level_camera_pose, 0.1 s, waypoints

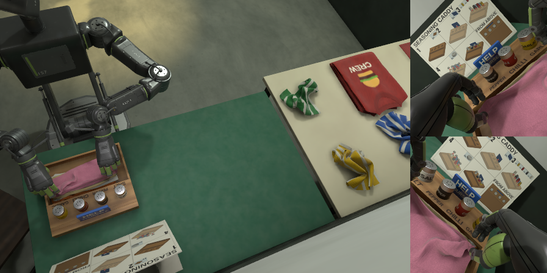R -431 1127 315, 8 99 -13, 53 -15 -83, 18, tips 15 30 124, 23 63 125, 6 63 125, -10 40 66, -21 39 59. L -249 1125 399, 4 99 -15, -25 16 96, 19, tips 15 -30 124, 24 -64 125, 6 -64 125, -10 -40 66, -21 -39 59. Base. Camera 1216, 10 89 44, 99 -11 0
R392782329508599487553485417018t500500500i500500500m500500500r500500500l500500500 L438781350504599485475516596019t500500500i500500500m500500500r500500500l500500500 B500500500

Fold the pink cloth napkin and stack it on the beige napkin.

R390780332505600492554490416012t501505499i500498500m500498499 L437779353502600491475509596013t501495499i500503500m500503500
